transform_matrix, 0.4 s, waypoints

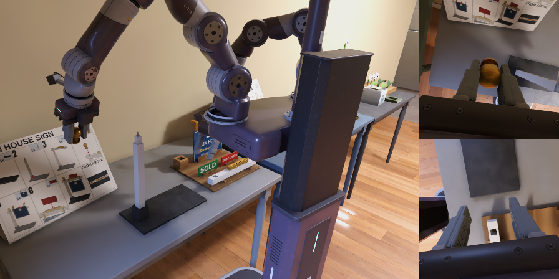R 281 96 173, -7 40 -91, 99 17 0, 60. L 225 578 375, 40 2 -91, 21 -98 7, 31. Base. Camera -633 802 746, 71 -57 -40, -60 -80 6
right matrix: -0.153 0.986 -0.068 0.281 0.901 0.167 0.400 0.096 0.405 0.000 -0.914 0.173; gripper: 0.060
left matrix: 0.890 0.210 0.404 0.225 0.220 -0.975 0.022 0.578 0.399 0.069 -0.914 0.375; gripper: 0.031
base: 0.000 0.000 0.000

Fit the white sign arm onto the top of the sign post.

right matrix: -0.144 0.987 -0.065 0.297 0.894 0.158 0.419 -0.037 0.424 0.002 -0.906 0.085
left matrix: 0.890 0.210 0.403 0.225 0.220 -0.975 0.023 0.578 0.398 0.068 -0.915 0.375; gripper: 0.000
